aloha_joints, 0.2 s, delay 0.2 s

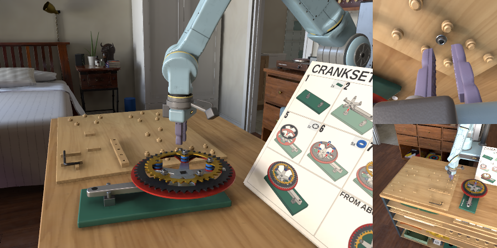R joints -7 47 -12 107 10 32 14, 560 -16 881, 1 -1 -100, -64 -77 0, 18. Torso joints 581. Base. Camera 822 714 1156, -34 -89 -29, -93 35 1
[-0.120, 0.817, -0.207, 1.870, 0.176, 0.556, 0.246, 0.25, 0.581, 0.000, 0.000, 0.000]

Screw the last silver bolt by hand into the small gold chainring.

[-0.113, 0.821, -0.199, 1.873, 0.169, 0.542, 0.227, 0.25, 0.581, 0.000, 0.000, 0.000]
